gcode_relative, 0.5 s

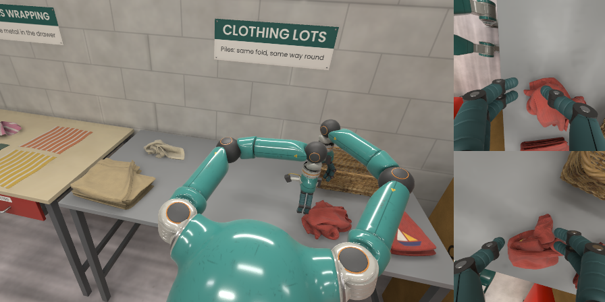R 600 -161 158, 0 -1 -100, 50 -87 0, 76, tips 0 -47 145, 12 46 147, -12 46 146. L 414 -113 151, 1 0 -100, 100 10 1, 34, tips 0 26 145, 12 -25 147, -12 -25 147. Base. Camera -384 -41 828, 82 24 -52, 30 -95 4

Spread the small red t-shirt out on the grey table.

T1 G91 G1 X0.0 Y0.0 Z0.0 A0.0 B0.0 C0.0 S77.0
T2 G91 G1 X0.0 Y0.0 Z0.0 A0.0 B0.0 C0.0 S34.7
M100 (base) 10.6 -37.6 -0.2
